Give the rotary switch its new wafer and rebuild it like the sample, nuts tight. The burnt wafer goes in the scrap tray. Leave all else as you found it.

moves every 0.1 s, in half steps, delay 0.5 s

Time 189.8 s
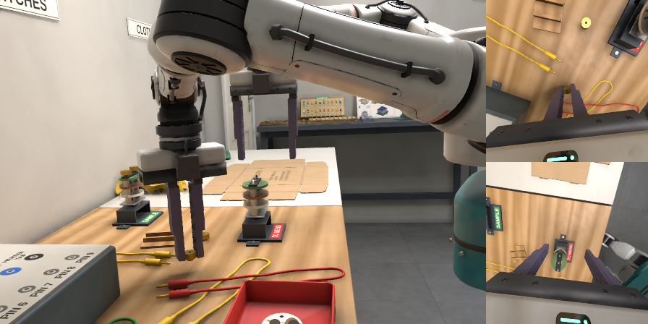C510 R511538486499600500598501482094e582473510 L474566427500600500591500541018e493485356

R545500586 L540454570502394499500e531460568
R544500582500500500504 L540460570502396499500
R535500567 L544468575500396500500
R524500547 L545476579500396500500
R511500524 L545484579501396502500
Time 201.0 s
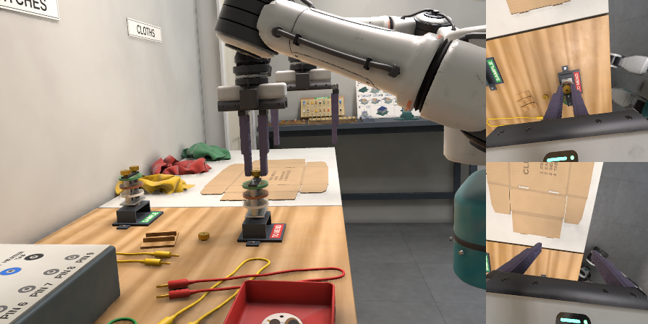C510 R535539532500600500598500483128e610477532 L503545476500600500595500469019e504481401

L500500500500618500500
L500500500500618500500
L500500500500616500500e497506500
L500500500500616500500
L500500500500610500510
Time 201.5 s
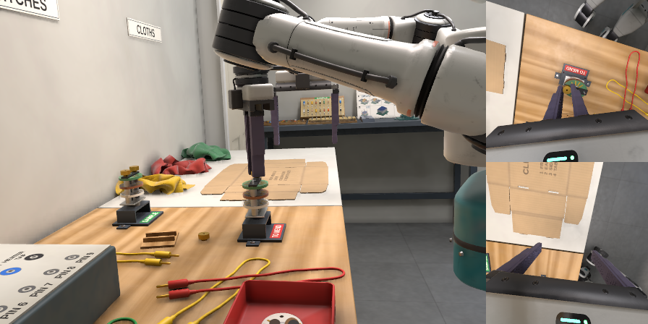C510 R535539532500600500598500483128e610478531 L503545476500600500513500401019e503485402

L500500500500568500508
L500500500500522500500
hold
L500500500500500500500
hold
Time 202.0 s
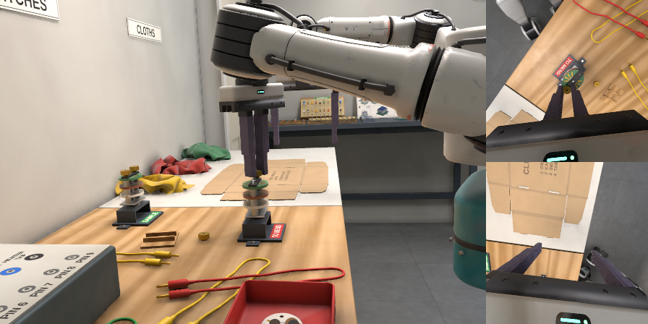C510 R535539532500600500598500483128e610477532 L503545476500600500411500454019e501488402

L500500500500492500500
L500500500500450500500
L500500500500406500500
L500500500500386500500
L500500500500384500500e504484499
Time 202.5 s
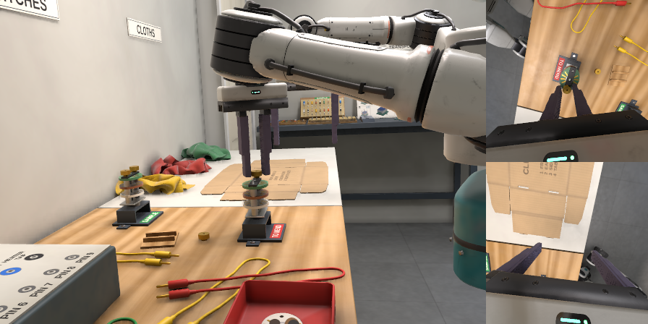C510 R535539532500600500598500483128e610477532 L503545476500600500404500472027e501489402

L500500500500384500500
L500500500500382500500
L501500502500382500500
L501500502502384499500
L500500500502384499500e505484496
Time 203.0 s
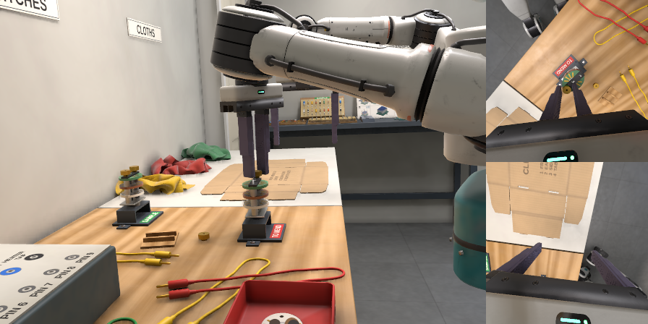C510 R535539532500600500598500483128e610477532 L503545476500600500436500423027e502487402

L499500498500382500500
L500500500500382500500
L500500500500384500500
L500500500500384500500
L500500500500384500500e510480500
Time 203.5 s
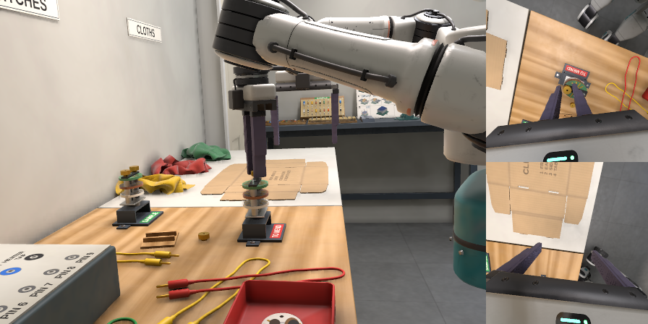C510 R535539532500600500598500483128e610477532 L504545477500600500541500409027e503484402

L500500500500384500500
L500498500500382500500
L500500500500382500500
L500500500500384500500
L500500500500384500500
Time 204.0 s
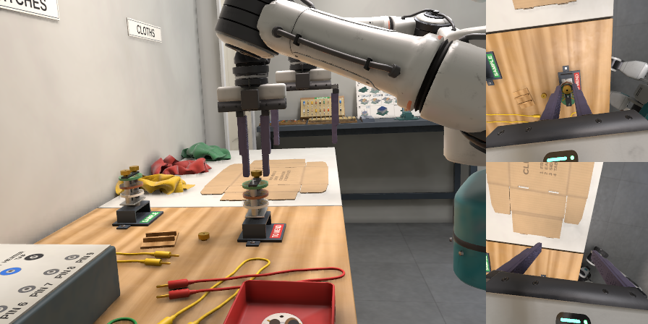C510 R535539532500600500598500483128e610477532 L503545476500600500600500498027e505480401

L500500500500384500500e515476503
L500500500500384500500
L500500500500382500500
L500500500500382500500
L500500500500384500500
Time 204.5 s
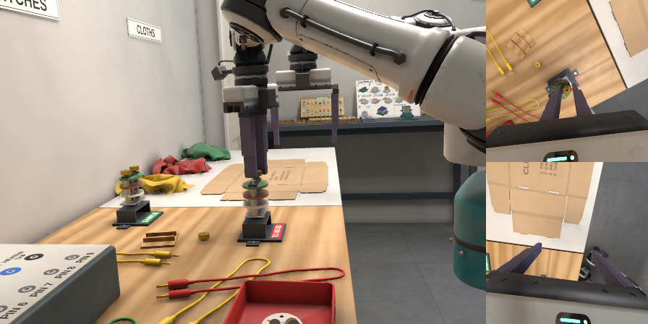C510 R535539532500600500598500483128e610478531 L503545476500600500546500589027e507475401

L500500500500384500500
L500498500500392500473
L500500500499434498500
L500500500499476498500
hold
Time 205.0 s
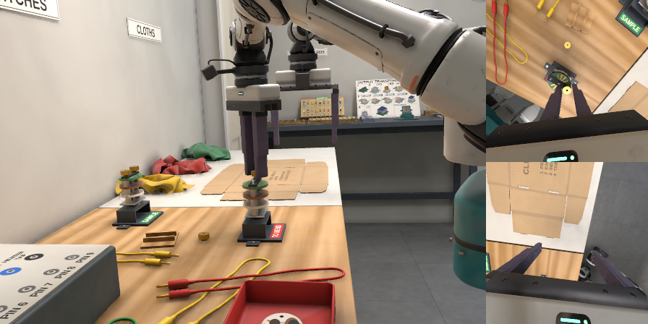C510 R535539532500600500598500483128e610477531 L503545477500600501440500580027e511469402

hold
hold
hold
hold
L500500500500550500500
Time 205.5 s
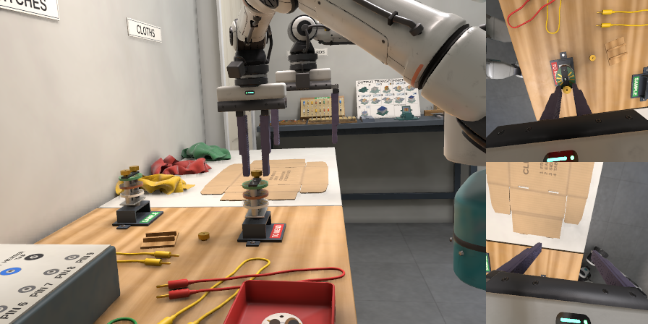C510 R535539532500600500598500483128e610478532 L503545477500600500402500517026e515466403

L500500500500600500500
L500500500500616500500e485516494
L500500500500616500500
L500500500500616500500
L500500500502618499500
L500500500502618499500
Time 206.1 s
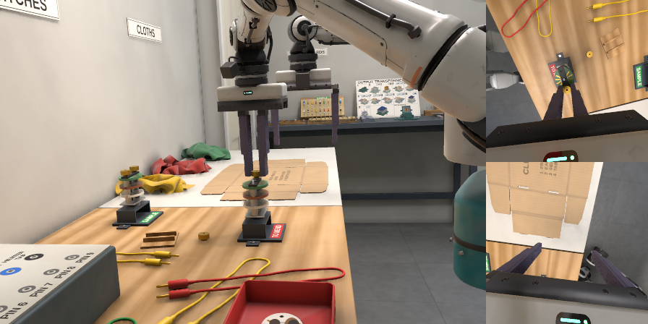C510 R535539532500600500598500483128e610478532 L503545477500600500409500542019e514467403

L500500500500616500500
L500500500500616500500
L500500500500618500500e490514497
L500500500500618500500
L500500500500616500500
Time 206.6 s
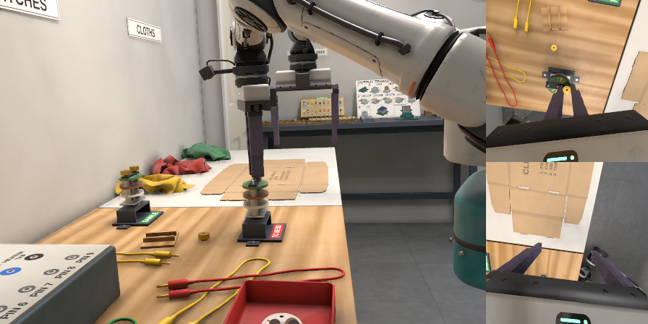C510 R535539532500600500598500483128e610478532 L503545476500600500499500600019e509472402

L500500500500616500500
L500500500500616500500
L500500500500616500500
L500500500500618500500e496512501
L500500500499618498500
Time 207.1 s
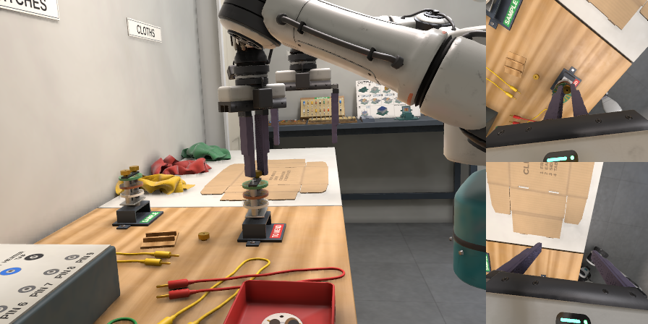C510 R535539532500600500598500483128e610477532 L503545476500600500589500545018e506477402

L500500500499616498500
L500500500500616500500
L500500500500618500500
L500500500500618500500e496508501
L500500500500616500500
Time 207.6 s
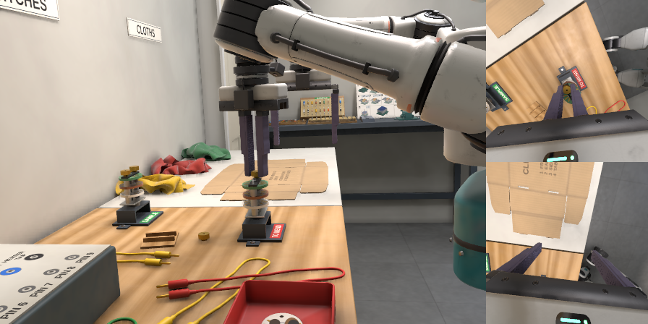C510 R535539532500600500598500483128e610478531 L503545476500600500572500431018e504483402

L500500500500616500500
L500500500500618500500
L500500500500618500500
L500500500500608500510
L500500500500568500509
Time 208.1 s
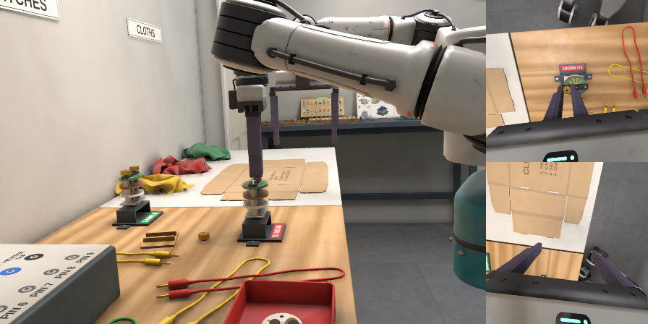C510 R535538532500600500598500483128e610477531 L503545476500600500480500402018e502485402

hold
hold
L500500500500492500500
L500500500500450500500
L500500500500406500500e504488502
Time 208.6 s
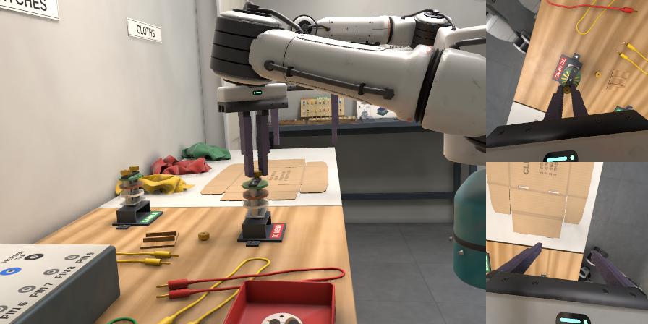C510 R535539532500600500598500483128e610477532 L503545476500600500405500468018e501489402

L500500500500386500500
L500500500500384500500
L500500500500384500500
L500500500500382500500e506484501
L500500500500382500500
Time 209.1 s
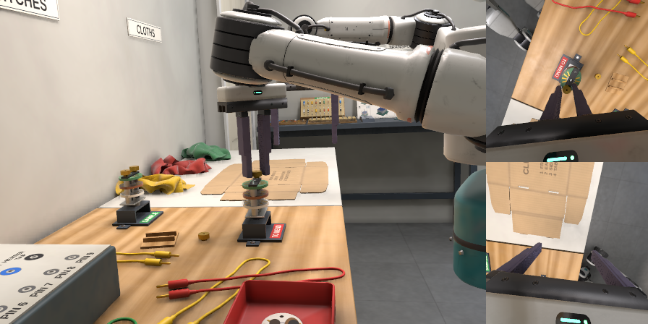C510 R535539532500600500598500483128e610477532 L503545476500600500415500448027e501489402

L501500502502384499500
L501500502502384499500
L499498498500382500500
L500500500500382500500e507480499
L500500500500384500500
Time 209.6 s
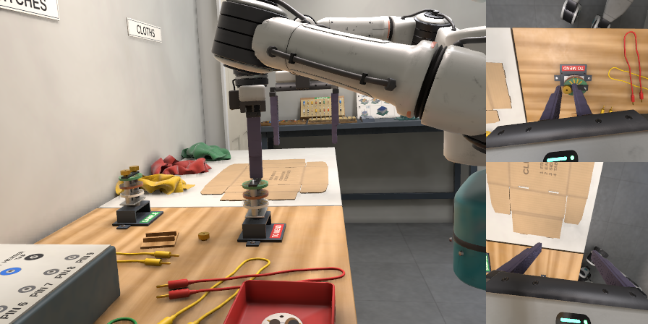C510 R535539532500600500598500483128e610477532 L503545476499600500509500400027e502485402

L500500500500384500500
L500500500500384500500
L500500500500384500500
L500500500500382500500
L500500500500382500500e513478500
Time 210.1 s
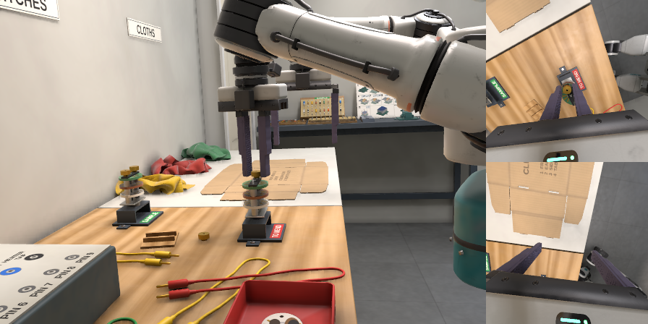C510 R535538532500600500598500483128e610477532 L503545476500600500594500465027e504481402

L500498500500384500500
L500500500500384500500
L500500500500384500500
L500500500498384501500
L500500500500382500500
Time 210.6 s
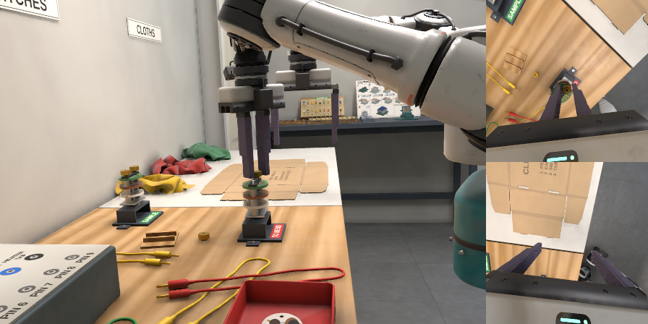C510 R535539532500600500598500483128e610477532 L503546476500600500572500569027e506478402

L500500500500382500500e518476504
L500500500500384500500
L501498502500384500500
L500500500500392500473
L499500498500432500500
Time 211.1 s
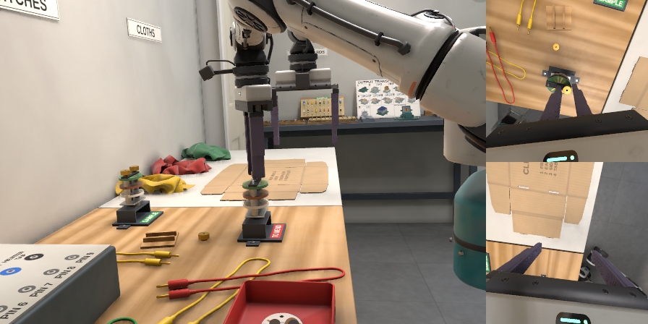C510 R535539532500600500598500483128e610478531 L503546477500600500459500591027e510471402

hold
L500500500
hold
hold
hold
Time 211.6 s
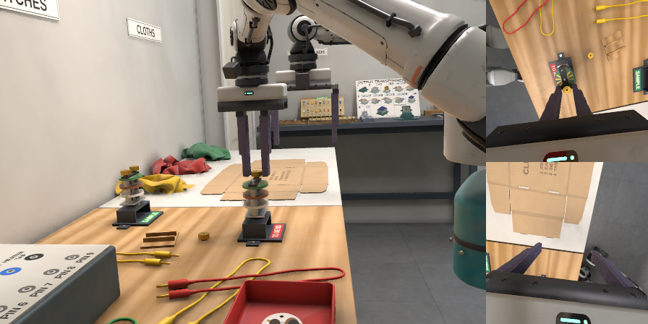C510 R535539532500600500598500483128e610477532 L503546477500600500402500522027e514466403

hold
hold
hold
L500500500500548500500
L500500500500598500500
L500500500500616500500
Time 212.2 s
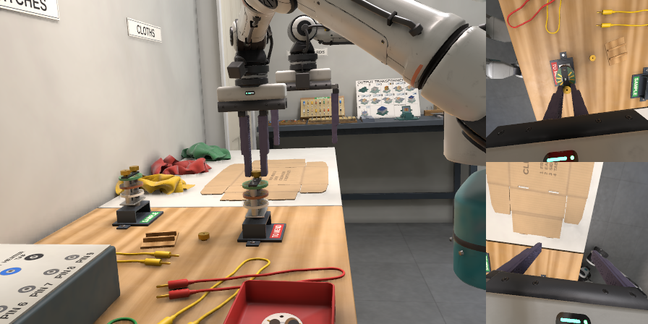C510 R535539532500600500598500483128e610477532 L503545477500600500402500518019e514466403

L500500500500618500500
L500500500500616500500
L500500500500616500500e489516499
L500500500500618500500
L500500500500618500500
L500500500500616500500
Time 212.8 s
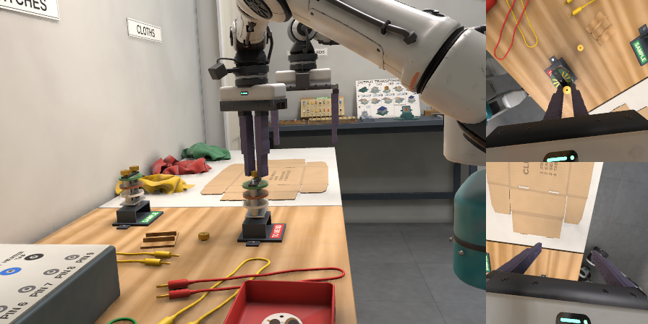C510 R535539532500600500598500483128e610477532 L503545476500600500428500570019e511469402

L500500500500616500500
L498500501500616500500
L498500501500616500500
L498500501500618500500e494512499
L500500500500618500500
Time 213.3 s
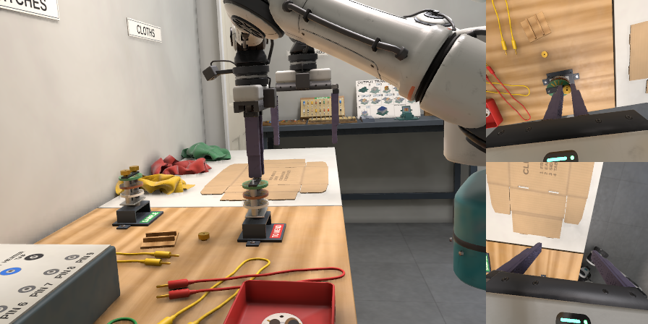C510 R535539532500600500598500483128e610478532 L503545476500600500532500595019e507474402

L500500500500616500500
L500500500500616500500
L500500500500618500500
L500500500500618500500
L500500500500616500500
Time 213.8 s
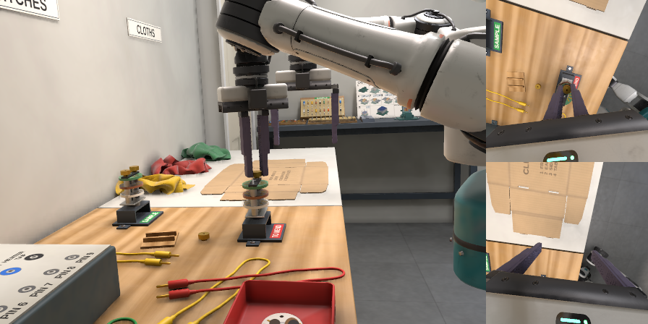C510 R535539532500600500598500483128e610477532 L503545476500600500599500513019e505479401

L500500500500616500500e498506501
L500500500500618500500
L500500500500618500500
L500500500500616500500
L500500500500616500500
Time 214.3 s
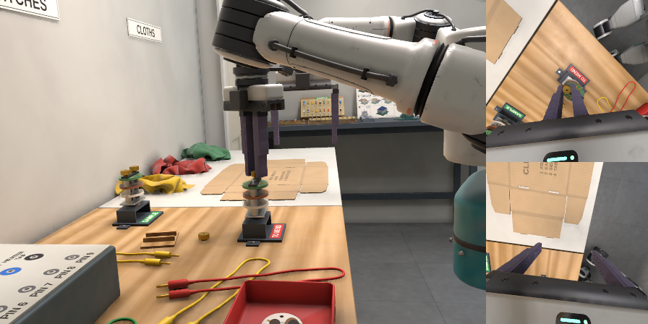C510 R535539532500600500598500483128e610478532 L503546476500600500555500416019e503484401

L500500500500618500500
L500500500500610500510
L500500500500566500508
L500500500500522500500
hold
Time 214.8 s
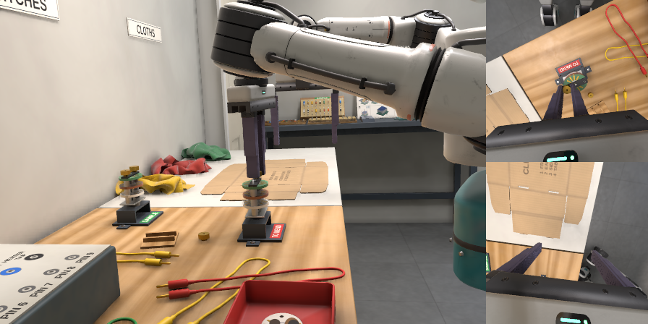C510 R535539532500600500598500483128e610478531 L503546476500600500449500414019e502487402

L500500500500492500500
L500500500500452500500
L500500500500410500500e503486498
L500500500500392500500
L500500500500388500500
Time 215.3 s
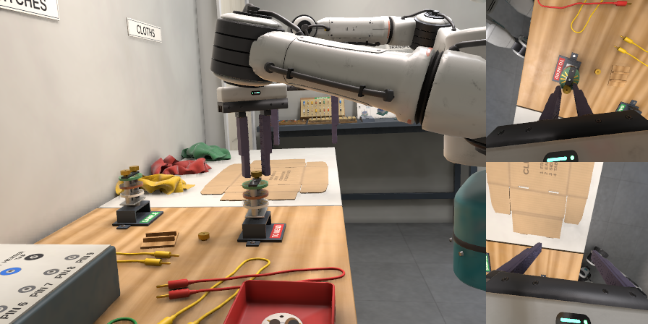C510 R535539532500600500598500483128e610478531 L503546476500600500404500472027e501489402

L500502500500388500500
L500500500500388500500
L500498500500388500500
L500500500500388500500e505484496
L501500502500388500500
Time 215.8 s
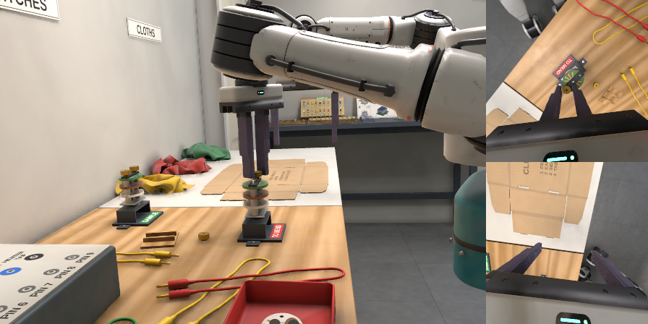C510 R535539532500600500598500483128e610478531 L503545476500600500434500425027e502487402

L501500502500388500500
L500500500500388500500
L500500500500390500500
L500500500500390500500
L500500500501388502500e508480497
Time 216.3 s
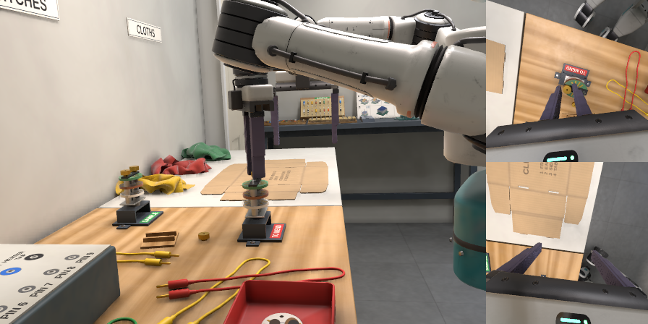C510 R535539532500600500598500483128e610477531 L503546476500600500535500406027e503484402

L499500498501388502500
L500498500500388500500
L500500500500388500500
L500500500500388500500
L500500500500388500500e512478499
